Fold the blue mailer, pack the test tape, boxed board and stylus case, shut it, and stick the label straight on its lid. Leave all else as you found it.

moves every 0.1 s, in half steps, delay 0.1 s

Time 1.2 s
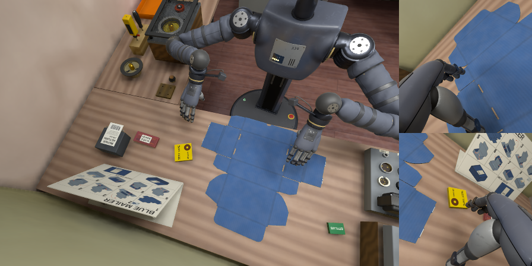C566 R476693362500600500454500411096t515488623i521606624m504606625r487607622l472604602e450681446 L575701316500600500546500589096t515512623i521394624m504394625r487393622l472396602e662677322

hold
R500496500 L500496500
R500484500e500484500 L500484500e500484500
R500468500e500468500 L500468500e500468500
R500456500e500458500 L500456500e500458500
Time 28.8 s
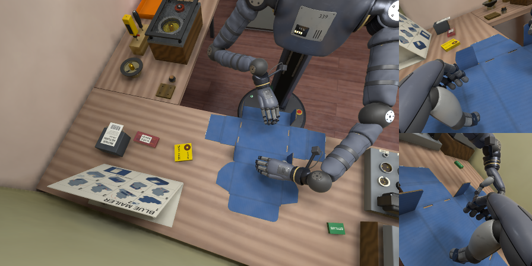C566 R560710359510596473525471408073t515503624i521591626m504591625r488592622l472592608e500702452 L551720307485591539595524479059t515490624i521416625m504416626r488415622l472414609e637672333

R541532529499498502500 L500530500
R535534532 L500528500
R529534530499500502500 L500528500
R524532526 L502528501
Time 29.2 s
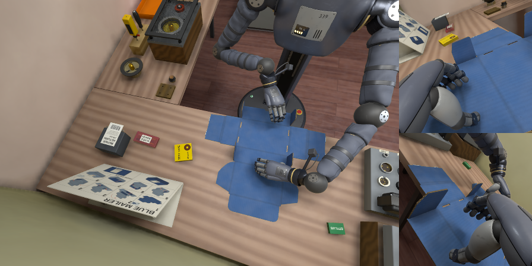C566 R568717366508596472526471408074t515502624i521592626m504591625r488592622l472592608e507706457 L551725307485591538595524479059t516490624i521416625m504416626r488415622l472414609e635674334

R517526519 L501534503
R508516509 L501540503t497502501
R502510504 L500540504t496503501
R499504497 Lt494504501
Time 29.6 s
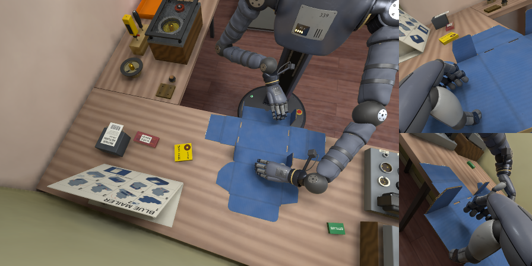C566 R572722370508596471526470408074t515502624i521592626m504591625r488592622l472592608e510707463 L551726306486592537595523479057t520488624i521416625m504416626r488415622l472414609e632673335

Lt493505501
Lt492505501
Lt491505501
Lt490506501
R496500495 Lt489506501
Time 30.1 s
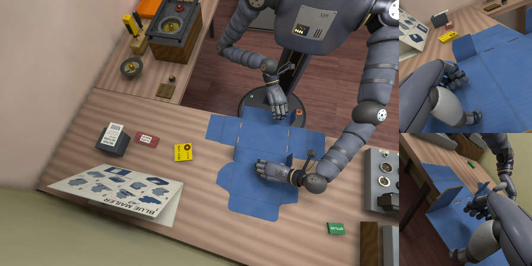C566 R572722370508596471526470408074t515502624i521592626m504591625r488592622l472592608e511707464 L551726306487592537595522479058t519488624i521416625m504416626r488415622l472414609e632673334

R493502492 Lt488506500
Lt488506500
Lt487506499
Lt487506499
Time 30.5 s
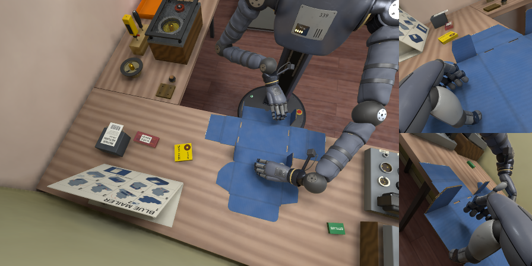C566 R571722370508596471526470408074t515502624i521592626m504591625r488592622l472592608e510707463 L551726306487592537595522479059t518490625i521416625m504416626r488415622l472414609e632673334

Lt486506499
R500504496 Lt486506499
R503512499 Lt485506499
R505522503
R503532502 Lt485506498
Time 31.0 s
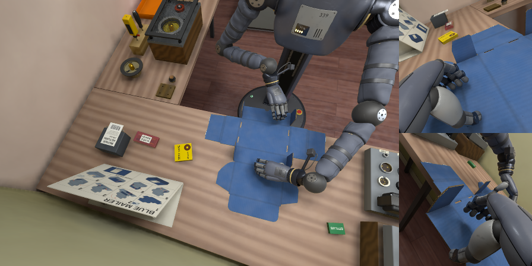C566 R572723370508595471526470408074t515502624i521592626m504591625r488592622l472592608e511707464 L551726306487592537595522479059t518490625i521416625m504416626r488415622l472414609e632673334

R501536498 Lt484507498
R497532489
R494524483
R493514480 Lt484506498
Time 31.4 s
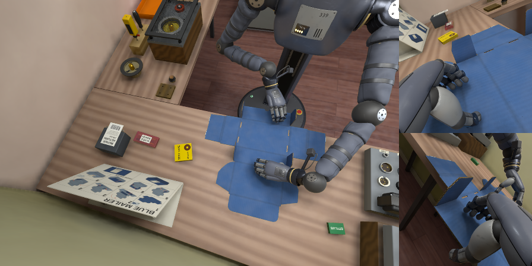C566 R572730370508596471526470408074t515502624i521592626m504591625r488592622l472592608e512707466 L551726306487592537595522479060t517491624i521416625m504416626r488415622l472414609e632673334

R494502483 Lt483506498
R495492488
R496484491503500499500
R496476491 Lt482506499
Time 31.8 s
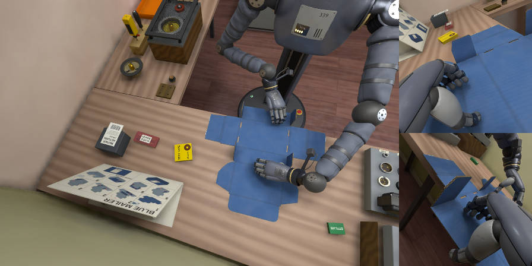C566 R572729368508596472526471408074t515502624i521592626m504591625r488592622l472592608e512708465 L551726306487592537595522479060t517491624i521416625m504416626r488415622l472414609e632673334

R497468489503500499500
R496462486504500500500
R496462484504502500500 Lt482506498
R493470480504504500500
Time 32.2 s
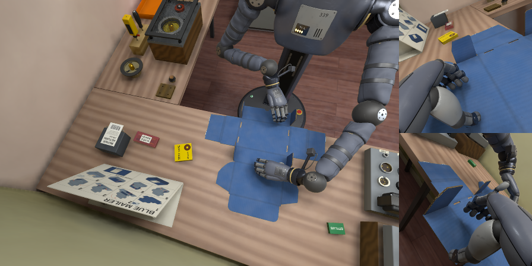C566 R572720367507596474526473407074t515502624i521592626m504591625r488592622l472592608e512708459 L551726306487592537595521479060t516491625i521416625m504416626r488415622l472414609e632673334

R489478471506508501500
R485482459506512501500 Lt481506497
R481486452504514500500e512504451
R480488447504514500500
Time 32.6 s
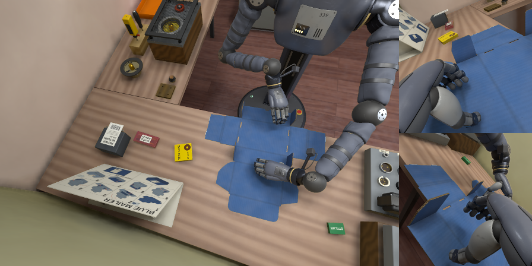C566 R570716362505597476520475405074t515502624i521592626m504591625r488592622l472592608e514709452 L551726307487592537595521479060t516491624i521416625m504416626r488415622l472414609e632673334

R478484443503516499500
R478476443502514501500
R480466447502512501500
R482452451503512499500
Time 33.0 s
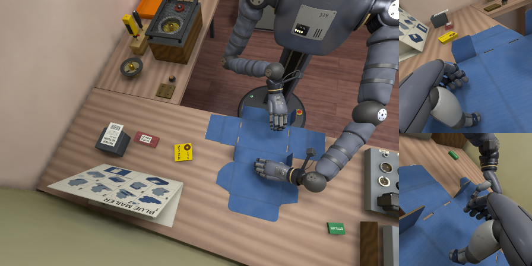C566 R566711351502597477510477403074t515502624i521592626m504591625r488592622l472592608e517709441 L551726307487592537596521480060t516491624i521416625m504416626r488415622l472414609e632673334

R484444452503510499500e491474423 Lt481505498
R483442449502508501500e466454415
R479446444502508501500e462448418
R478452439503508499500e471448426
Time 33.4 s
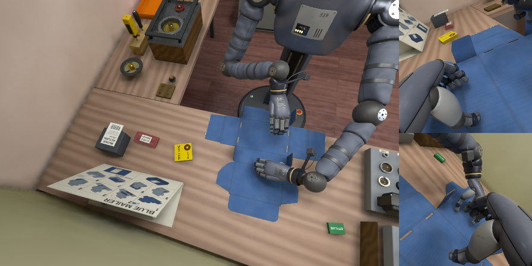C566 R563698342500598478503478403074t515502624i521592626m504591625r488592622l472592608e516704425 L551726307487592537596521480060t516490624i521416625m504416626r488415622l472414609e632673334

R478458434503508499500e476446433 Lt481505498
R477464429501508498500e477444440
R476472426501508498500e478446446
R475478423500508500500e490454453
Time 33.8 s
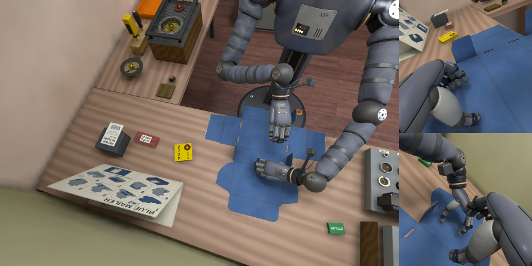C566 R559689329499598479497479402074t515502624i521592626m504591625r488592622l472592608e510692410 L551726307487592537596521480060t516490624i521416625m504416626r488415622l472414609e632673334

R475486423500506500500
R477494424500504500500
R478500430
R481504441 Lt482505498
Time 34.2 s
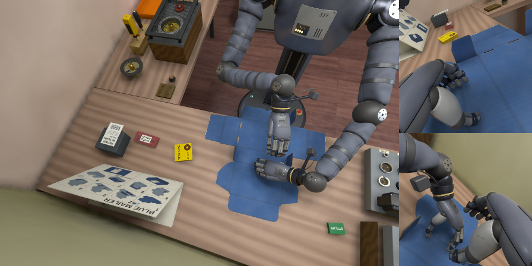C566 R555685314498598479493479402074t515502624i521592626m504591625r488592622l472592608e510684401 L551726307487592537596521480060t516490624i521416625m504416626r488415622l472414609e632673334

R484512452
R489518463
R491522476
R494524487
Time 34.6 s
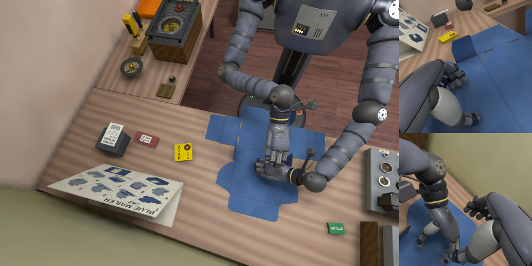C566 R553687306498598479493479403074t515502624i521592626m504591625r488592622l472592608e512681398 L551726306487592537596521480059t516490624i521416625m504416626r488415622l472414609e632673334

R497524494
hold
Lt483505498
hold
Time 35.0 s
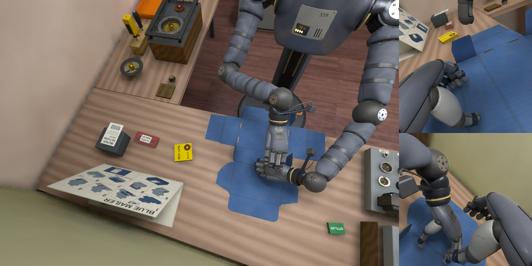C566 R553690306498598479493479403074t515502624i521592626m504591625r488592622l472592608e513682399 L551726306487592537596521480060t516490624i521416625m504416626r488415622l472414609e632673334

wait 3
R496508491
R495510488
R496510491 Lt484505498
hold
hold
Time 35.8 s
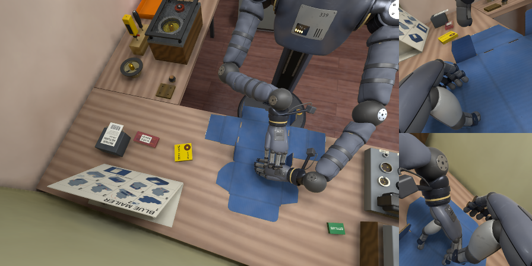C566 R552690305498598479493479403074t515502624i521592626m504591625r488592622l472592608e513683399 L551726306487592537596521480060t516490624i521416625m504416626r488415622l472414609e632673334

R500510507501498498500
R506518526501494498500
R512528555498488499500 Lt484505499
R518532580496482500500
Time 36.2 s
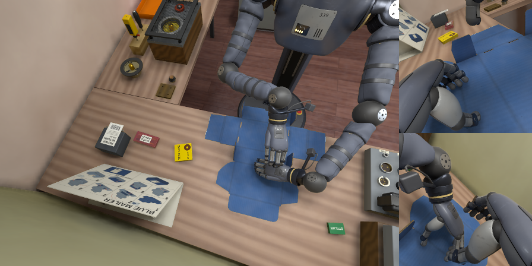C566 R554692310499598478496478402074t515502624i521592626m504591625r488592622l472592608e510687404 L551726306487592537596522480059t516490624i521416625m504416626r488415622l472414609e632673334

R522536594496480500500e464538574
R523538596498480499500e465532577
R523540596498480499500e469530581
R525538596497480498500e473526586
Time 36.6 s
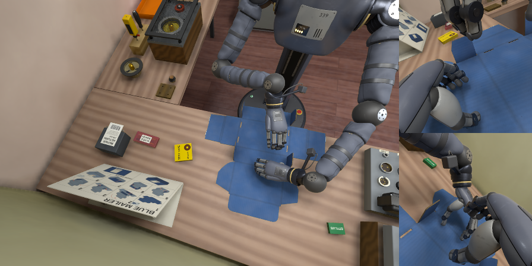C566 R558698329502597475508475404074t515502624i521592626m504591625r488592622l472592608e504693416 L551726306487592537596521480059t516490624i521416625m504416626r488415622l472414609e632673334

R524540595497480498500
R523542592498482499500 Lt484505499
R523548583498486499500
R525554572500490500500
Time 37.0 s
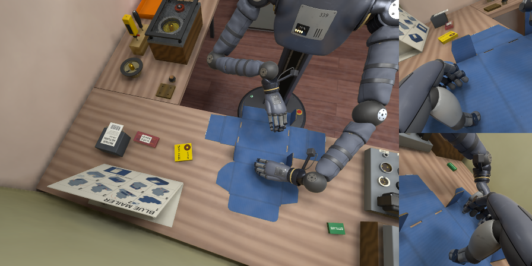C566 R564705351506596472521471407074t515502624i521592626m504591625r488592622l472592608e499698435 L551726306487592537595522480059t516490624i521416625m504416626r488415622l472414609e632673334

R526562559500494500500
R525566549
R519556534
R511540520
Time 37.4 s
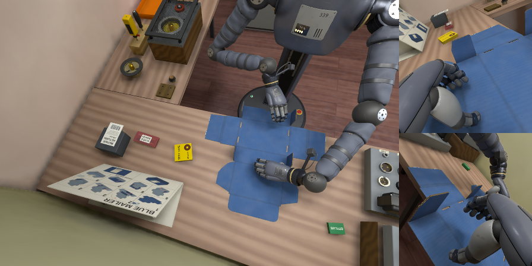C566 R570717366508595471526470408074t515502624i521592626m504591625r488592622l472592608e500702452 L551726306487592537595522480059t516490624i521416625m504416626r488415622l472414609e632673334

R503522506
hold
Lt485505500
hold
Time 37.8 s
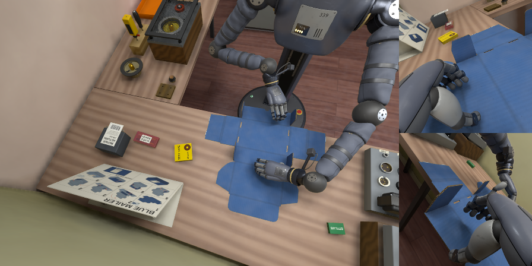C566 R571722369508595471526470408074t515502624i521592626m504591625r488592622l472592608e502703457 L551726306487592537595522479059t516490624i521416625m504416626r488415622l472414609e632673334

hold
hold
R499500495 Lt485505498
hold
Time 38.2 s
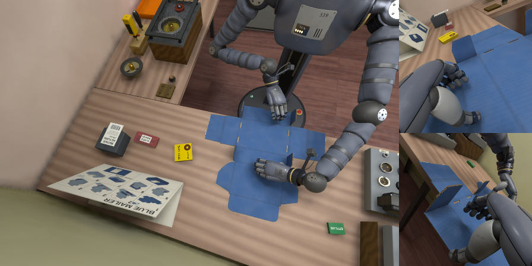C566 R571722369508596471526470408074t515502624i521592626m504591625r488592622l472592608e502703457 L551725306487592537595521479059t517490625i521416625m504416626r488415622l472414609e632673334

Lt485506498
Lt485506498
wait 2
R498518496
R497532501501498498500e493496512
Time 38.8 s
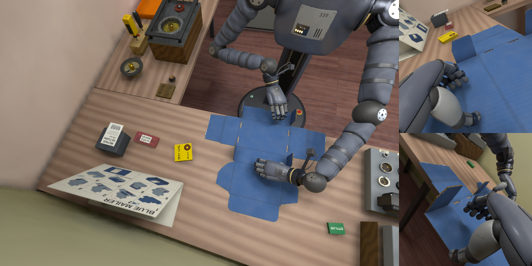C566 R571722369508595471526470408074t515502624i521592626m504591625r488592622l472592608e502703457 L551726306487592537595521479059t517490624i521416625m504416626r488415622l472414609e632673334

R497542498e493496512 Lt485506499
R495544488
R495530481
R494512478
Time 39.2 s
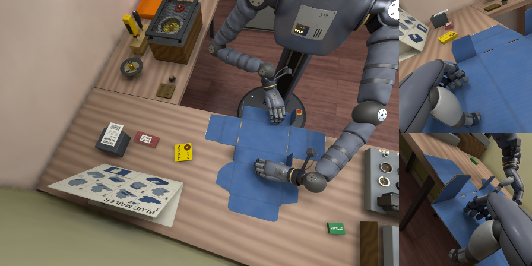C566 R571730369508596472526470408074t515502624i521592626m504591625r488592622l472592608e501702459 L551726306487592537595521479060t516490624i521416625m504416626r488415622l472414609e632673334

R494496483502500501500
R494486490 Lt486507498
R496476491
R496472491503500499500
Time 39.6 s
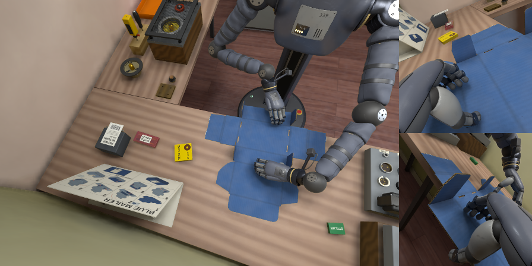C566 R571728367508596472527471408075t515502624i521592626m504591625r488592622l472592608e501702457 L551726306487592537595521479060t517490624i521416625m504416626r488415622l472414609e632673334

R495466488504500500500
R495462485 Lt486506499
R494466478504504500500
R491474472506508501500t498502501 Lt486505500
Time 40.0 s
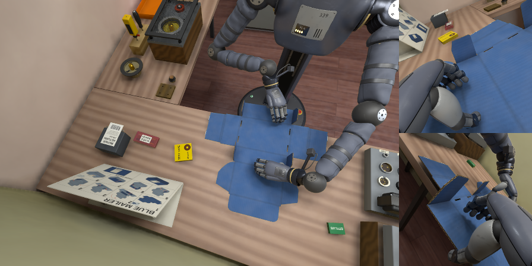C566 R570720366508596473526472408076t516500624i521592626m504591625r488592622l472592608e500702452 L551726306487592537595522479060t517491623i521416625m504416626r488415622l472414609e632673334

R485480461506510501500
R482486451504514500500t497506501
R479488441503514502500t496510501
R474488434502514501500t494514502
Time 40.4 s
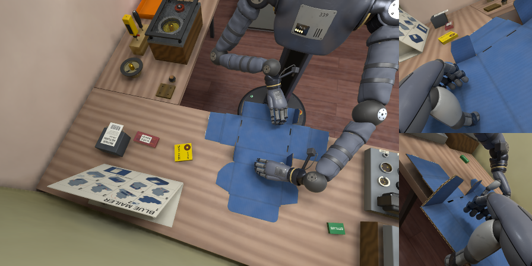C566 R568715359504597477517477404084t519492623i521592626m504591625r488592622l472592608e504703442 L551725306487592536595522479059t509489624i521416625m504416626r488415622l472414609e632673334

R475492435502514501500t493517502e507494456
R479496441502512501500t493519502 Lt501506501
R485502459t493521501 Lt505506501
Rt496517500 Lt508507502
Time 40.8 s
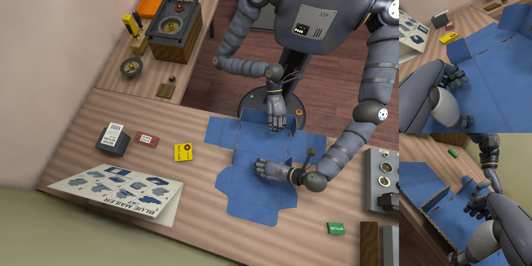C566 R565712351502598478510478403076t514500624i521592626m504591625r488592622l472592608e506702436 L551725306486593535595522479058t503489623i521416625m504416626r488415622l472414609e632673334

Rt498512500 Lt510508502
Rt499509500 Lt511508502
R495506488t499507500 Lt513509502
R494500478500502500500t500506500 Lt515509501
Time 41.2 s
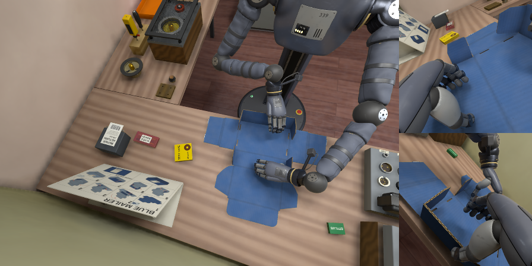C566 R565713350502598478510478403070t513507624i521592626m504591625r488592622l472592608e506702435 L551725305486593535595522478058t505489624i521416625m504416626r488415622l472414609e632672334

R491490467500504500500t500505501 Lt516509501
R488472456500506500500t500504501 Lt517509501
R485460450500506500500 Lt518509501
R483450446500508500500t500507500
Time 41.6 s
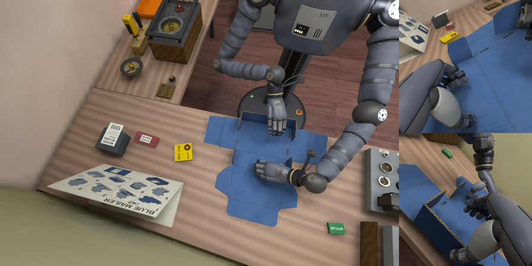C566 R563708345502598478506478403074t514502625i521592626m504591625r488592622l472592608e507701430 L550725305486593534595522478058t507489623i521416625m504416626r488415622l472414609e632672334

R481446445500508500500 Lt517509501
R480446442500508500500t501509500 Lt515509501
R479450437500508500500
R476456433500510500500
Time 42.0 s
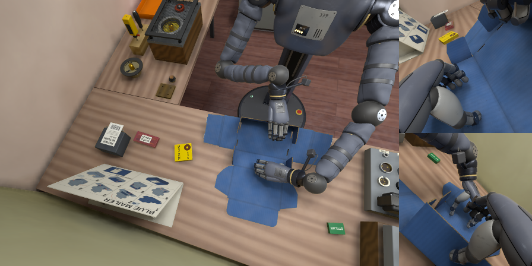C566 R560695333500598479500479402074t514502624i521592626m504591625r488592622l472592608e510695415 L551726305487592536595522478059t521490625i521416625m504416626r488415622l472414609e631672334

R477464429500510500500 Lt505509500
R476472426500508500500
R475478423500508500500t501506501e506464455
R476486426500506500500 Lt495508500
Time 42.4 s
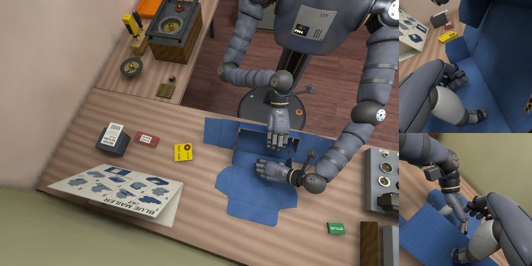C566 R556688320499598480495480402072t514504624i521592626m504591625r488592622l472592608e512690406 L551727306487592537595522478060t530491624i521416625m504416626r488415622l472414609e631673335

R478496434500504500500 Lt492508500
R482504443t502504500 Lt488507501
R485510450t502503500 Lt486507501
R486512453t502501500 Lt484506501
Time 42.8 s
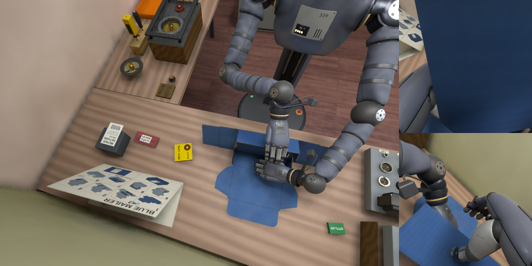C566 R552685308498598480493480402070t515506625i521592626m504591625r488592622l472592608e514683399 L551727306487592538595522479061t531492624i521416625m504416626r488415622l472414609e631673335

R487514455 Lt482506500
R489520463t502499500 Lt480505500
R492526474 Lt478505499
R495532485t502498500 Lt476504499
